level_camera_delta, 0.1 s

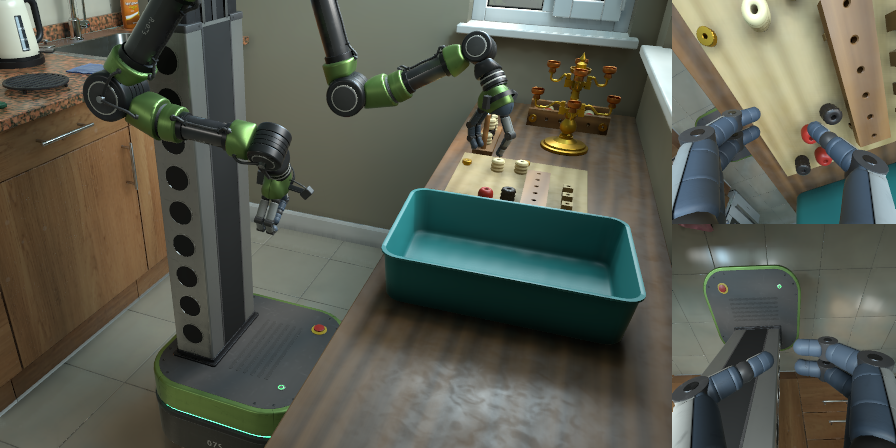R -126 634 1190, -12 99 3, -29 -1 -96, 19, tips 0 -19 130, 12 18 131, -12 17 130. L 392 497 1389, 0 100 1, 62 1 -78, 52, tips 0 35 145, 12 -34 146, -12 -34 147. Base. Camera 1376, 1 46 89, 100 -3 0

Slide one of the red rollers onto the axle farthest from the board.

R500500500500500500501t500500500i500500499m500500500 L492522436499513500501t500500500i500500500m500500500 B500500500
